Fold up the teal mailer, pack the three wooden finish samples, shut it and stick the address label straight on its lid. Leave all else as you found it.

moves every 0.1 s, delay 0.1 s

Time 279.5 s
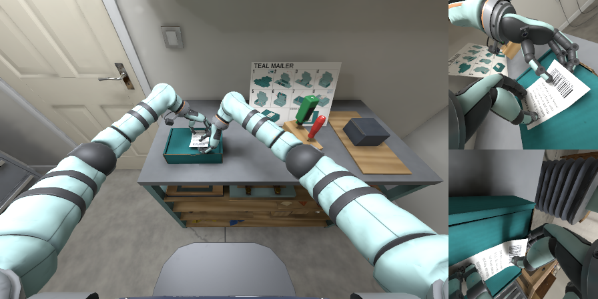C551 R476614351422558523509547412018t513524604i518554605m503556605e552579305 L472615371501600501402501481039t513486605i518435605m504435605e419575303 E500546

R502498487
R501497484501500500500m500499500
R500495481
R500490478 Lm500496501
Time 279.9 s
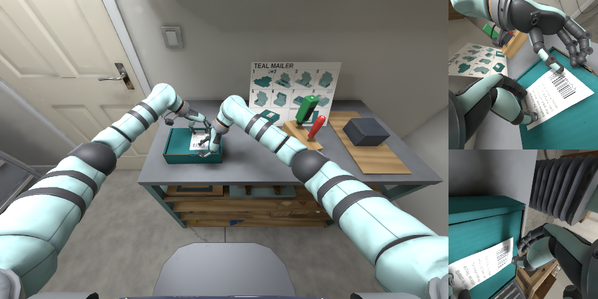C551 R476613345422558524509548413017t513524604i518554605m503555605e556582304 L472615371501600501402501481039t512486605i518435605m503435605e419575303 E500546

R501485475500500500500
R501479472
R501476470
R501474470
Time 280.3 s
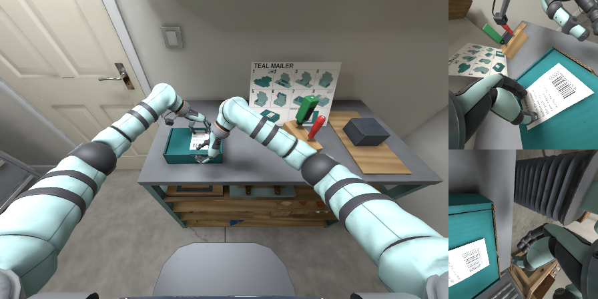C551 R476606334422558525508549413017t513524604i518554605m503555605e563584303 L472615371501600500402501481039t512486605i518435605m503435605e419575303 E500546

R500475472
R500484483 Lt500500499
hold
hold
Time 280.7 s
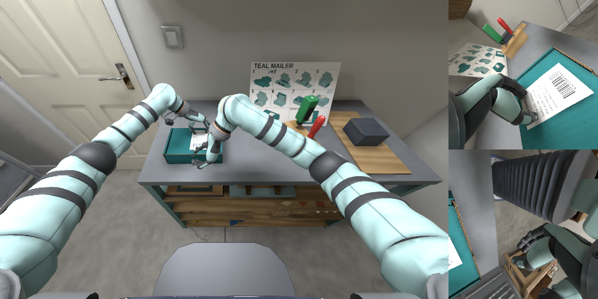C551 R476598325422558525508549413017t513524604i518554605m503555605e567582303 L472615371501600501402501481039t512486604i518435605m503435605e419575303 E500546

hold
Lt500500501m500496502
hold
R500498500
hold
R500499500 Lm500495502
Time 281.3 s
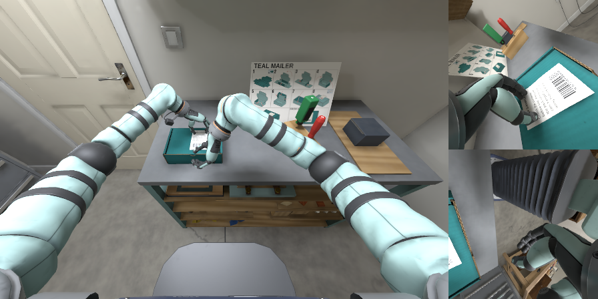C551 R476598325422558524509549413017t513524604i518554605m503555605e567582303 L472615371501600501402501481039t512486605i518435605m503435605e419575303 E500546

hold
hold
L501497493
L502491487
L501492478
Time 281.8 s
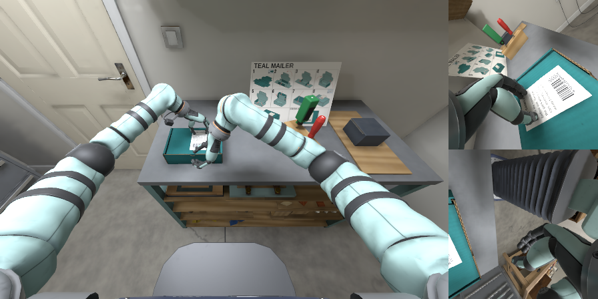C551 R476598325422558524509548413017t513524604i518554605m503555605e567582302 L473614368500600500402500481041t512487605i518435605m503431607e416575301 E500546

L500498472m500502499
L500504479m500504498
L501505492
R501499500 L501506499
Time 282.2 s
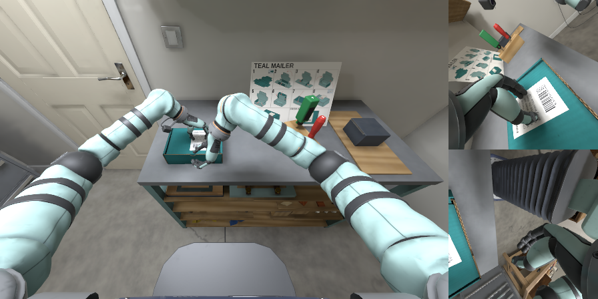C551 R476598325422558524509549413017t513524604i518554605m503555605e567582303 L473615361500600501402500481040t512487605i518435605m503434605e411578298 E500546

L501505499
L500496493
L500490487
L500492479
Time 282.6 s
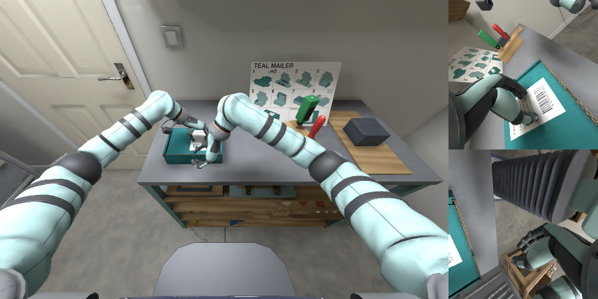C551 R476598325422558524509548413017t513524604i518554605m503555605e567582303 L473614359500600500402500481040t512487605i518435605m503435605e409578297 E500546

L500499473
L501504481
L501505493
L501506499
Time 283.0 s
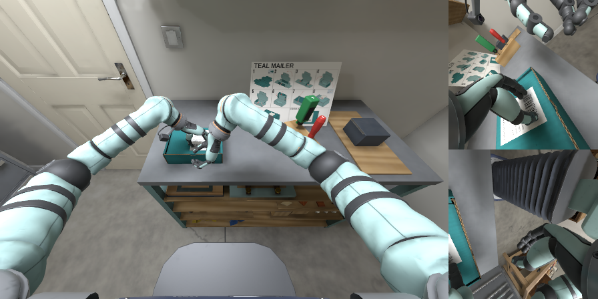C551 R476598325422558524509549413017t513524604i518554605m503555605e567582303 L473615351500600501402500481039t512487605i518435605m503434605e404579294 E500546

L501504500
L497496499
L492490499
L487491499500500500500
